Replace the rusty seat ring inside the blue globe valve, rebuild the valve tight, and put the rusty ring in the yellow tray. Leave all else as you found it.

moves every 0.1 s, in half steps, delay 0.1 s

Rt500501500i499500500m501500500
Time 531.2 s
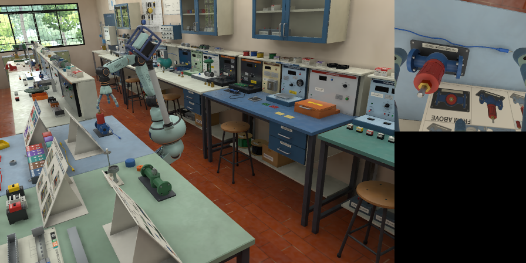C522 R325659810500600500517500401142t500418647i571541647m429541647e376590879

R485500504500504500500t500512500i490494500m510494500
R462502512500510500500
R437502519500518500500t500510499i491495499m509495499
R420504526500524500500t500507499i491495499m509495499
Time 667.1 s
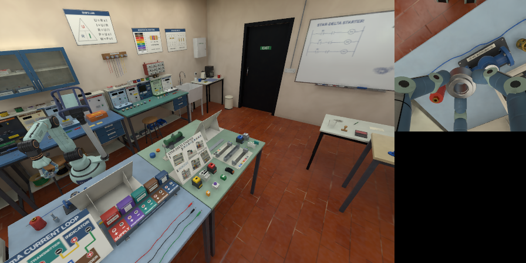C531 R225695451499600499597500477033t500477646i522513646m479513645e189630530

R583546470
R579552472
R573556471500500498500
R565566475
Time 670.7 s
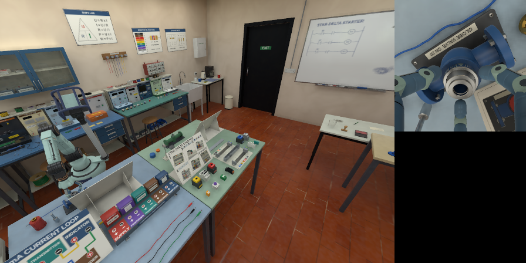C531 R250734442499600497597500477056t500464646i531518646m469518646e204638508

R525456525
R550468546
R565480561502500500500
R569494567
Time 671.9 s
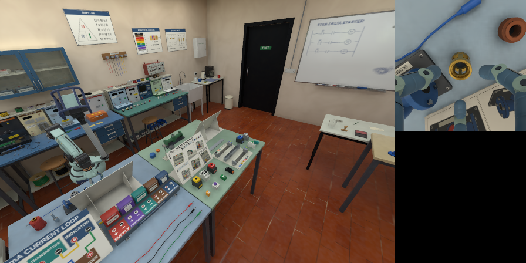C531 R277739468499600500597501477057t500463646i532518646m468518646e213639512

hold
hold
R498524498
R496546498t500504499i495497499m505497499
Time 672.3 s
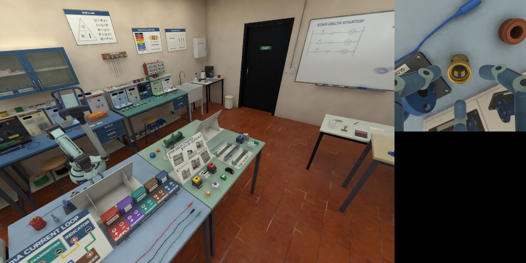C531 R277740469500600500597500477057t500463646i532518646m468518646e213639512

R498546500t500502500i498499500m502499500
R500532500t500504499i494497499m505497499
R500518500t500499501i501501501m499501501
Rt500499501
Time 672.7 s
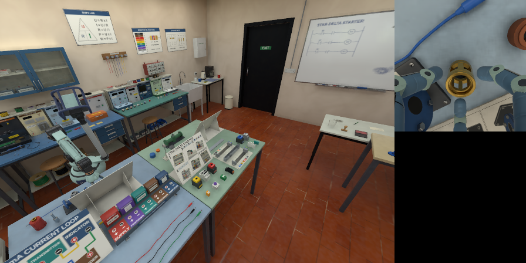C531 R277749468500600500597500477051t500466646i529516646m471517646e216641509

hold
Rt500506500i495497500m505497500
Rt500512500i489494500m510494500
Rt500512500i489494500m510494500
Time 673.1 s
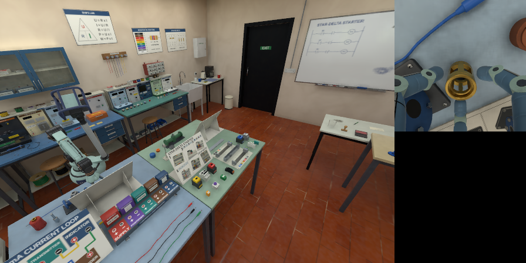C531 R277750468500600500597500477047t500469647i527516647m473516647e216641509

Rt500506500i496498500m504497500
Rt500505497i492495495m507496496
Rt500512493i483489490m516491491
Rt500517491i477486486m521488487
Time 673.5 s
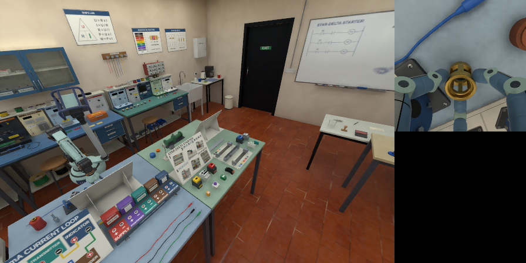C531 R277750468500600500597500477036t500474647i522513647m478513646e216641509

Ri479487488m520489489
hold
hold
R500484500
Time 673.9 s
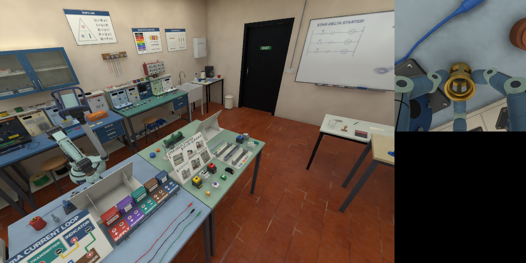C531 R277750468500600500597500477034t500475646i521513646m479512645e216641509

R500468500
R498444498
R496420496t500518492i478486488m521489489
R490408490t500520490i475484485m524488486
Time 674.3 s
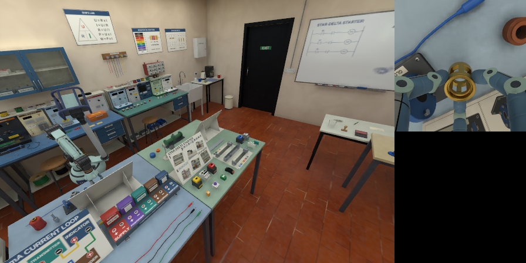C531 R276738468500600500597500477033t500475646i521513646m479512645e212638512

R483408481t500523489i473482483m527486484
R469416469t500524488i471482481m528485482
R458428458
R447450443
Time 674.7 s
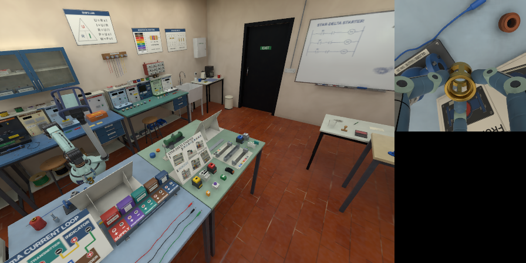C531 R271722463500600500597500477033t500475645i521512646m479512645e207636515

R437470433
R433488431
R433498433500500500500
R444500445
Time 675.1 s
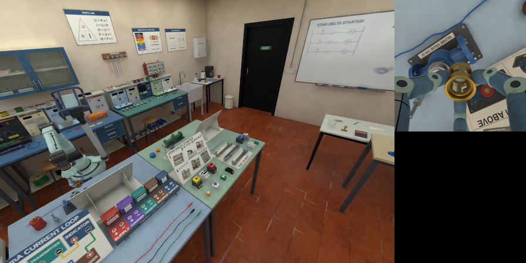C531 R258716449500600501597500477033t500475645i521512646m479512645e203635514

R460500460
R481500481
R494500494
hold
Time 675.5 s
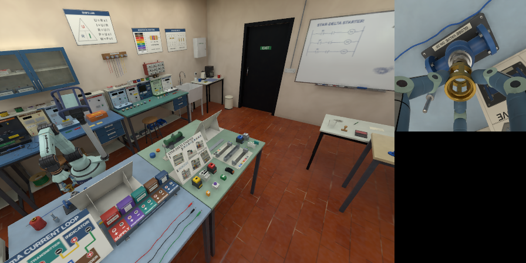C531 R250716442501600501597500478033t500475645i521512646m479512645e202636511

hold
R502522502
R502542502500500502500
R500536502
R500518500
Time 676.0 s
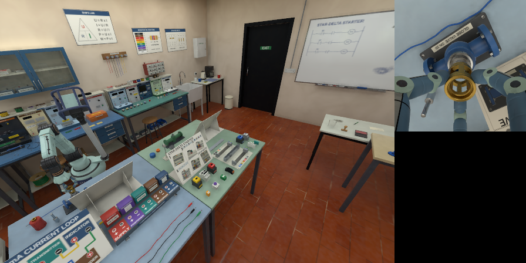C531 R251721442500600500597501477033t500475645i521512646m479512645e203637510

R500510502
R500508500
R500504500
hold
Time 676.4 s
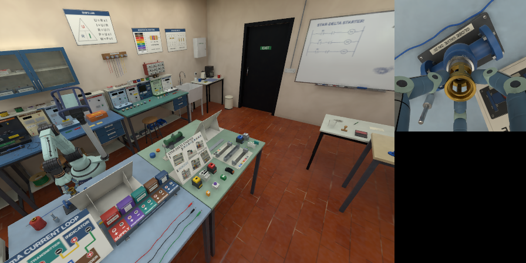C531 R251724442499600500597501477033t500476645i521512645m479512645e203637509

hold
R500502500t500518492i478485487m522488488
Rt500506498i492495497m508496497
Rt500499500i501500500m499500500
Rt500497500i502501500m498501500
Rt500495500i504502500m497502500
Rt500492500i507504500m493504500
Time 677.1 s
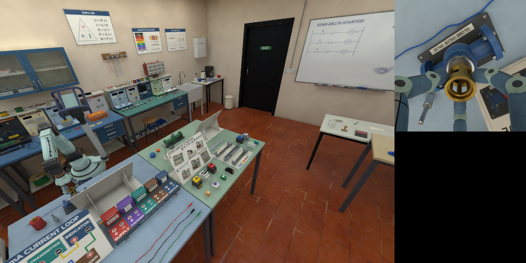C531 R251725442499600500597501477038t500473646i524514646m477513645e203637509

Rt500494501m493504501
Rt500496501m495503501
Ri502501501
hold
hold
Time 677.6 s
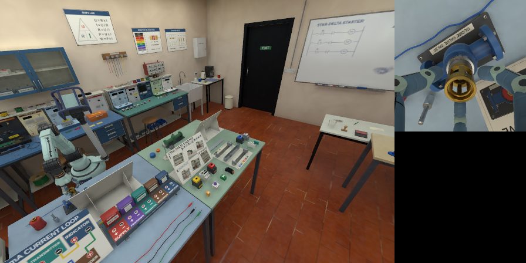C531 R251725442499600500597501477054t500465647i530517646m470517646e203637509

R500474500
R498452494t500506500i494497500m505498500
R490454465t500502500i496498499m503499500
R479468431t500511497i485492495m514492496
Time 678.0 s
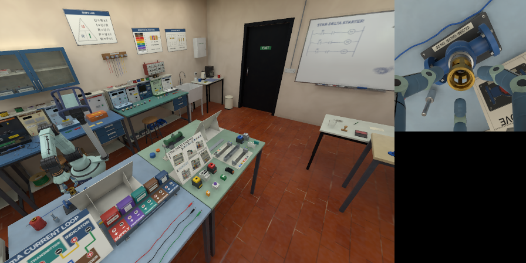C531 R250718441500600500597500478049t500468647i528516647m472516646e203637510

R474486409t500505500i495497500m504498500
R472498403m502498501
R471504403t500502501i501500502m500500502
R470510405498500500500t500507497i491494496m510494496
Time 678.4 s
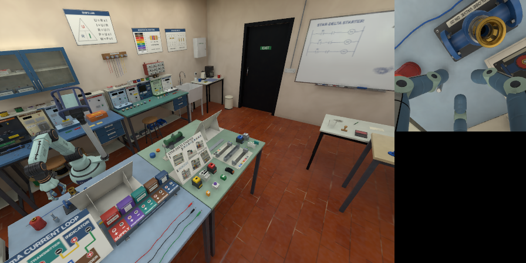C531 R245715421500600501597501478036t500474646i522513646m477513646e206642499

R472528413t500502500i499499500m502499500
R477546425t500505498i493496497m507496497
R486554453t500496502i503502502m497502502
R495550480t500498502i503502502m497502502
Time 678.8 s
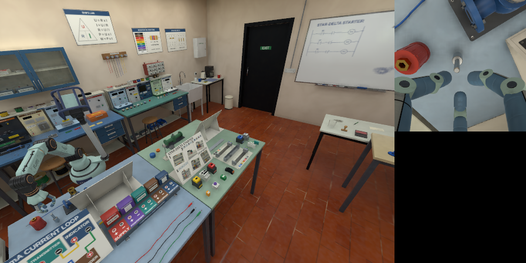C531 R239722404500600501597501477023t500479645i516509644m484509644e208653485

R498528496t500497502
R498510500
Ri501501500
hold
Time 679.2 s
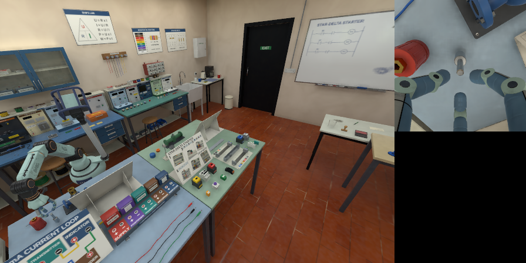C531 R239727402500600500597500478031t500476647i520511647m480512647e208655483

R500504502t500502499i498499499m501499499
R500520504t500505498i494497498m506497498
R500538504t500501500i500501500m501500500
R500550502t500502499i497498499m503498499
R500550502t500499501i502501501m498501501
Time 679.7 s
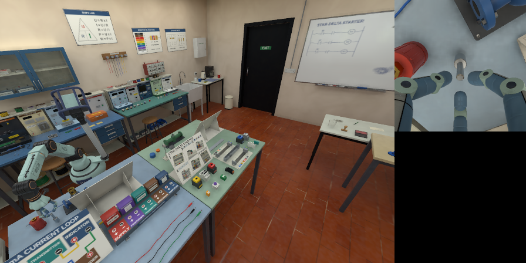C531 R239732403500600500597500478024t500479646i517510646m483510646e208655483

R498540500
R500528500
R500514502
R500504500
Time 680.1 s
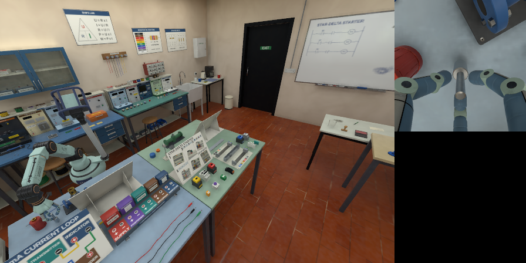C531 R239741403500600500597500478027t500478647i519511646m482511646e209657481

hold
R500500500t500505500i496498500m504498500
hold
Rt500505500i496497500m504497500
Rt500505500i496497500m504497500
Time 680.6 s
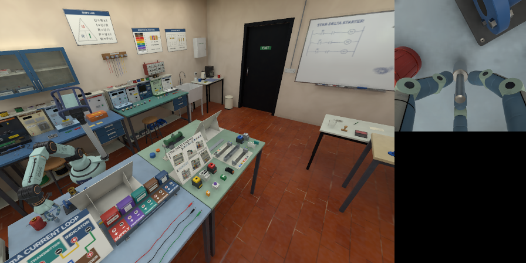C531 R239741403500600500597500478022t500482647i516510647m484510647e209657481

Rt500505500i496497500m504497500
Rt500505500i496498500m505498500
Rt500505500i495498500m505498500
Ri495498500m503499500
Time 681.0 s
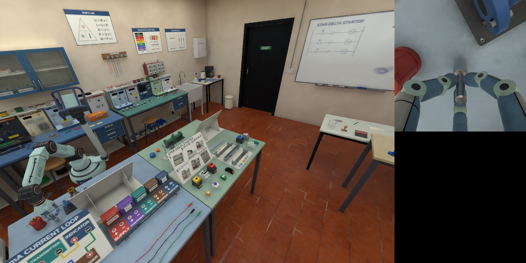C531 R239741403500600500597500478010t500488647i512507647m489507647e209657481

Rt500505497i493496496m507495496
Rt500515491i482489487m519488486
Rt500522485i473484477m528483476
Rt500518489i478487484m523487483
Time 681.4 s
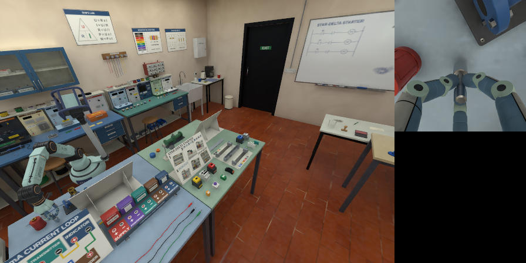C531 R239741403500600500597500478007t500490646i510506646m490506647e209657481

hold
Rt500517490i479488485
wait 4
R500498500
hold
hold
R500484500
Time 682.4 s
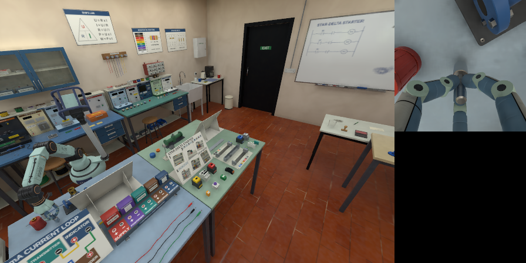C531 R239741403500600500597500478005t500490646i510505646m490505646e209657481

R500466500
R500442502
R502424504t500518489i477487483m524487482
R504410508t500520487i474486480m527486479
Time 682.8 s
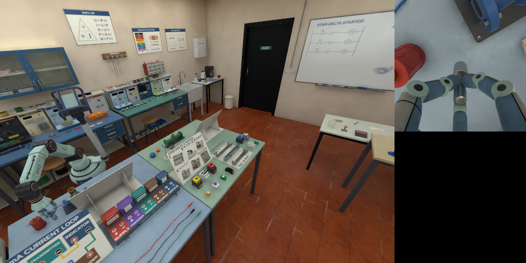C531 R239732403500600500597500478005t500490646i510505646m490505646e208655483

R505406514t500523485i472484477m529484476
R509408526t500524484i471483475m531483474
R512414537
R516424551
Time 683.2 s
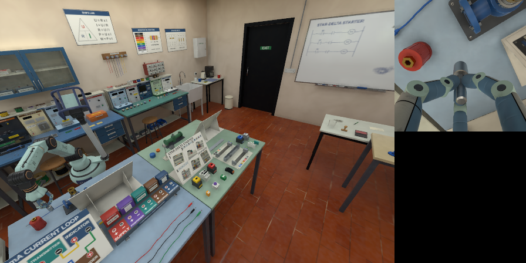C531 R240712408500600500597500478005t500491646i510505646m490506646e207651487

R521438567
R526460581
R528478587
R526490589
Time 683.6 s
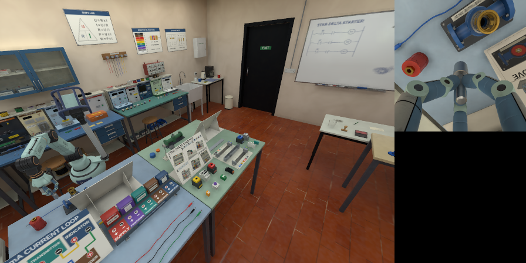C531 R245701423500600499597500477005t500491646i510505646m490506646e206643498

R526496587
R523498571
R516500551
R509500526
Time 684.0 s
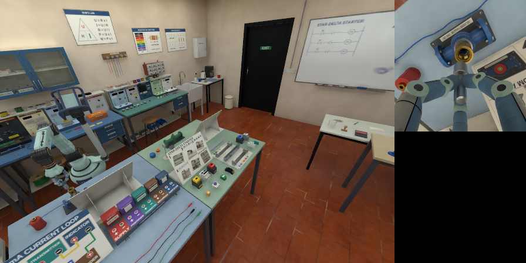C531 R250700440499600499597500477005t500491646i510505646m490506646e202636511

hold
hold
hold
R498516500500500498500
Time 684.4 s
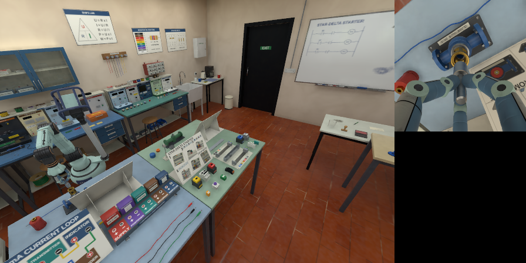C531 R251701442500600500597500477005t500491646i510505646m490506646e201635513

R496534500
R496532502
R498522502
R500516500
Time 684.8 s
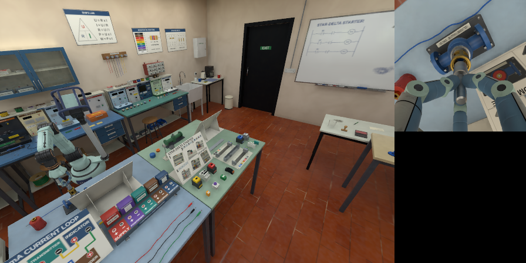C531 R250706442500600500597500477005t500491646i510505646m490506646e201635513

R500516500
R500522500
R500528500
R500532500
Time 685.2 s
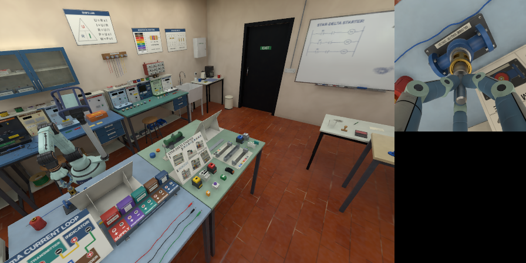C531 R250711442500600500597500477005t500491646i510505646m490506646e201635512

R500530500t500523485i470484475
R500526502
R500516500498500500500
R500508500
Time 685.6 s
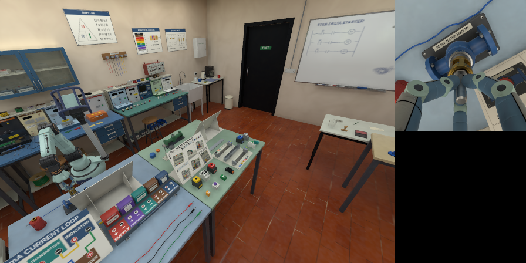C531 R250717442500600500597500477005t500491646i510506646m490506646e202636511

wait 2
Rt500518489i476487482m524487482
Rt500506497i491495495m509495495
Rt500499500i501500500m499500500
Rt500497500i502501500m498501500
R500504500t500495500i504502500m496502500
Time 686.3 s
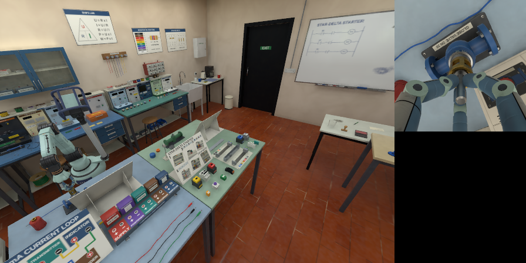C531 R250718442500600499597499477010t500488646i512506646m488506646e202636512

Rt500489500i508505500m492505500
Ri508505500
Rt500495500i505503500
Rm498501500
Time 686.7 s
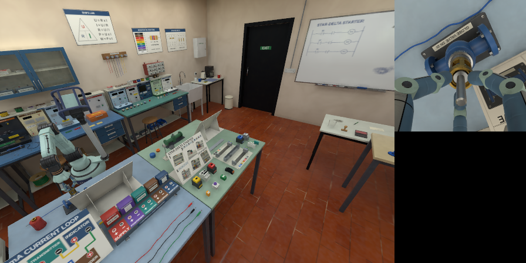C531 R250718442500600499597499477027t500478646i518511646m482510646e202636512

hold
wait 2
R500484500
R500466500
R500450500
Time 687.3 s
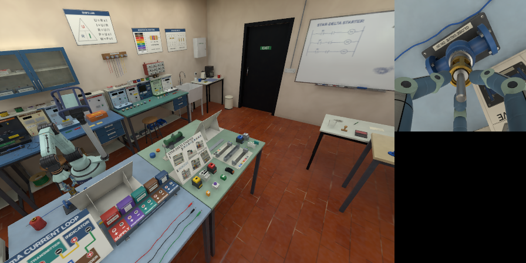C531 R250716442500600499597499477028t500478646i519511646m481511646e202636512

R496444496t500493500i506503500m495503500
R477452473t500481500i516509500m484509500
R456468446t500479500i518510500m482510500
R445486429t500486500i513508500m487508500
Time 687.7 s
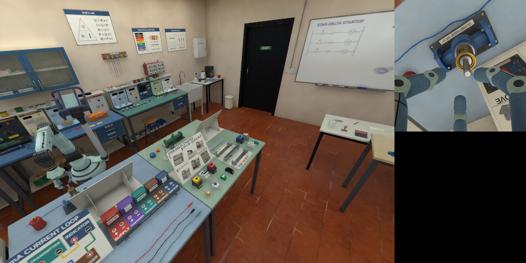C531 R247705438501600499597499478051t500466647i529516646m472516647e201635512

R439496425
R439500425500500500500
R439502425
R439502425
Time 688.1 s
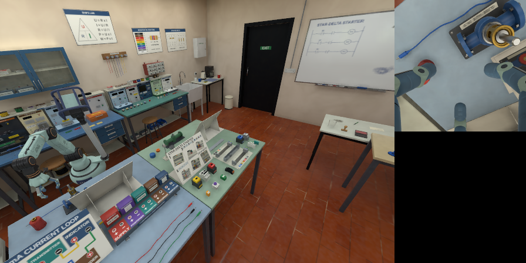C531 R232704420501600500597499478071t500456646i538522646m463522647e201641501

R439502425
R439508427
R441520429
R451544440
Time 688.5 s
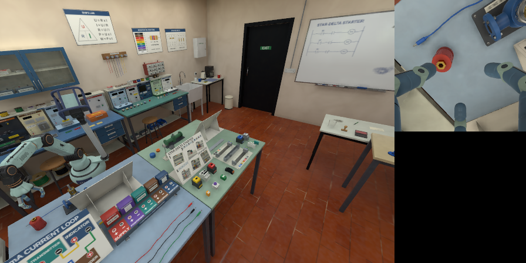C531 R221705406501600500597499478071t500456646i538522646m462522647e200646491

R464568454
R475582471
R487586485
R492574494
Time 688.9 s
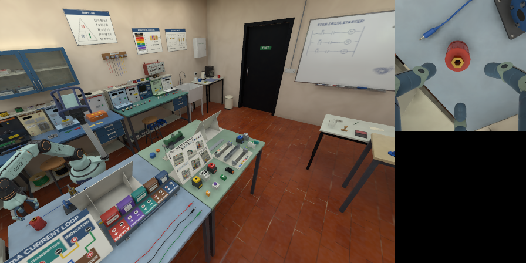C531 R213722397501600500597499478071t500456646i538522646m462522647e198654482

R498554498
R500528500
hold
hold
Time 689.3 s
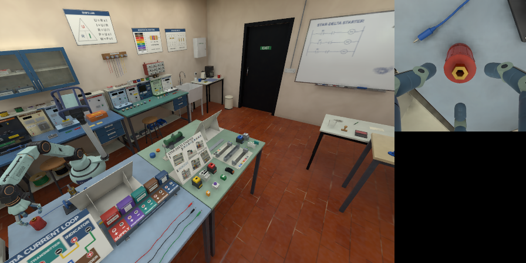C531 R213730396501600500597499478071t500456646i538522646m462522647e198654481

hold
R500526502t500501500i499500500m501499500
R500554502t500504499i495497499m505497499
R500568502502500502500t500501500i500499500m501500500
R498566504t500504500i495497500m505497500
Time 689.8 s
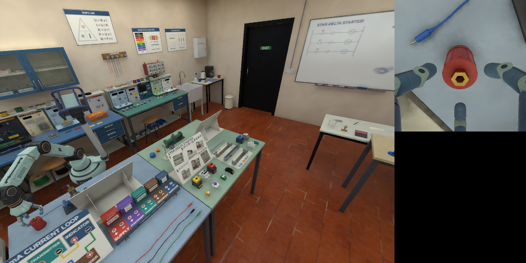C531 R213735397501600500597499478068t500458646i537521646m464521646e198655480

R498556504t500499501i501501501m499501501
R500538502
R500518500
R500506500
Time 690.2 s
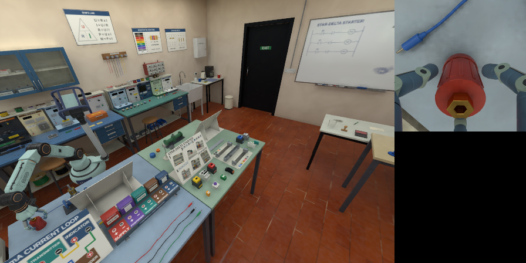C531 R213747397500600500597500478066t500458647i535521647m465520647e199658478

hold
Rt500513500i489494500m510494500
Rt500507498i491495498m509495498
Rt500504500i497498500m504498500
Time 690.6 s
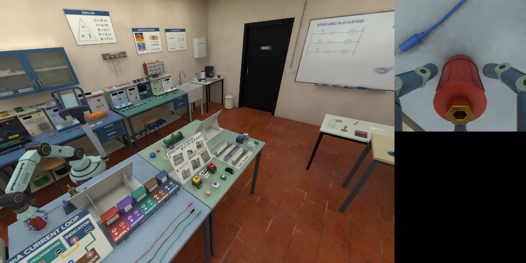C531 R213748397500600500597500478062t500461647i534520647m466520647e199658478

Rt500501500i498499500m502499500
Rt500512497i486492496m514491495
Rt500522492i474485488m527484487
Rt500527489i469482483m532481482
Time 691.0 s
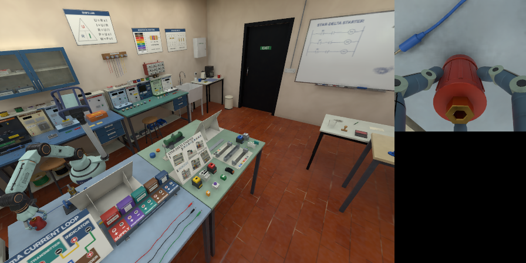C531 R213748397500600500597500478049t500467646i528516646m472517647e199658478

Rt500524490i472483485m530483484
Rt500523491i473484486m528483485
Rt500521492i474485488m527484487
Ri475486488m526484487
Rt500520492i476486488m525484488
hold
R500492500t500520493i477486489
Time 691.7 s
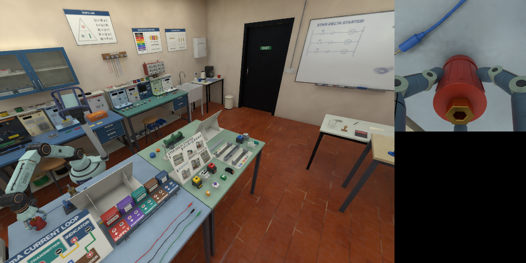C531 R213748397500600500597500478048t500468646i527516646m472517646e199658478

R500478500m525485488
R500454500
R500426500
R502406502
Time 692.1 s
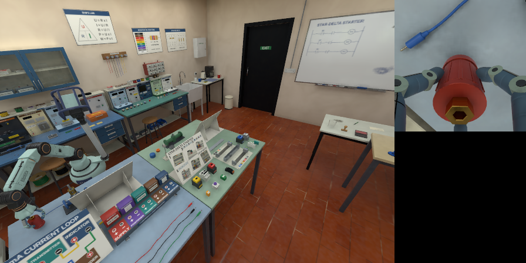C531 R213741397500600500597500478048t500468646i527516646m472517646e199657479

R506398506
R510398510t500519493i477487489m524485489
R513398515
R519400521
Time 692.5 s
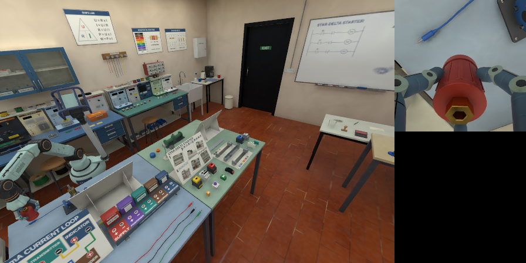C531 R214719399500600500597500477048t500468646i527516646m472517646e199652483

R527406529
R538416542
R547436556
R557458569
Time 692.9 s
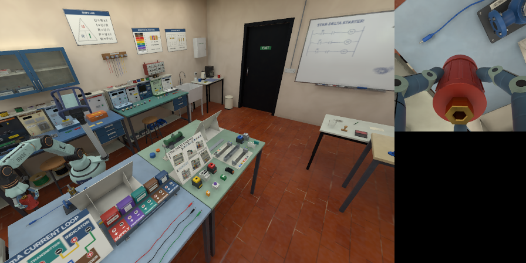C531 R221700406500600500597500477048t500468646i527516646m472517646e200648489

R564478577
R566492577
R566498579
R566498579
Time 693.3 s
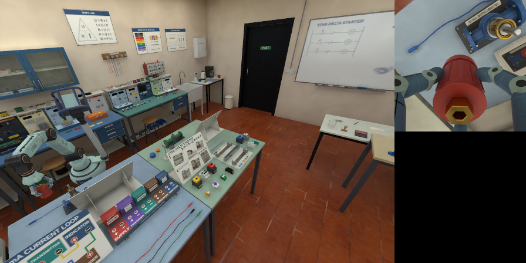C531 R235696423499600500597501477048t500468646i527516646m472517646e201641501

R566498579
R559498571
R546498554
R528498533
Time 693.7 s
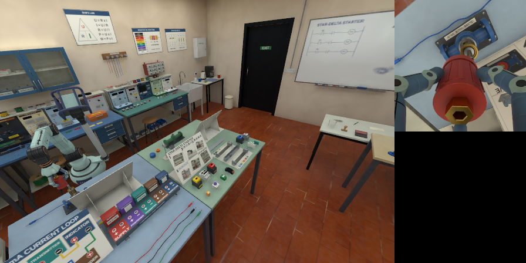C531 R248696439499600500597501477048t500468646i527516646m472517646e201636511

R513500515
hold
hold
hold
